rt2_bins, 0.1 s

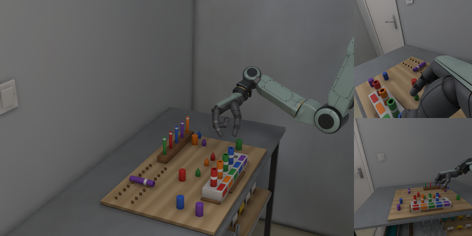R 490 194 169, -45 52 -72, 74 68 3, 17, tips 19 31 149, 20 82 151, 8 52 90, -13 48 79. Base. Camera -293 1582 899, 54 -74 -39, -81 -59 0

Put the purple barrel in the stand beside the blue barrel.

0 134 136 130 124 117 134 217 128 128 128 128 128 128 128 128 128 128 128 128 128 128 128
